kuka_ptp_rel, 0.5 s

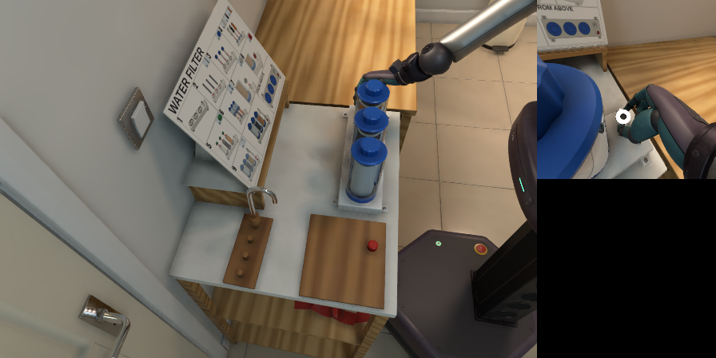R joints 94 77 50 112 16 -20 -47, 449 -279 64, 33 34 -88, 71 -71 0, 14, tips 13 27 124, 16 68 126, 7 44 64, -10 41 57, -21 40 52. Torso joints 799. Base. Camera 484 546 868, 19 -54 -82, -98 -20 -9

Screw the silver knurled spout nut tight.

PTP_REL {A1 -0.26, A2 -1.34, A3 -1.12, A4 -1.64, A5 -1.22, A6 5.90, A7 -1.48}
GRIP(25.6)
SET_thumb({thumb_x -1.6, thumb_y -17.1, thumb_z 2.0})
SET_index({index_x -1.7, index_y 15.2, index_z 1.3})
SET_middle({middle_x 0.0, middle_y -1.0, middle_z 7.0})
SET_ring({ring_x 0.8, ring_y -1.0, ring_z 3.0})
SET_little({little_x -0.6, little_y -1.2, little_z 4.5})
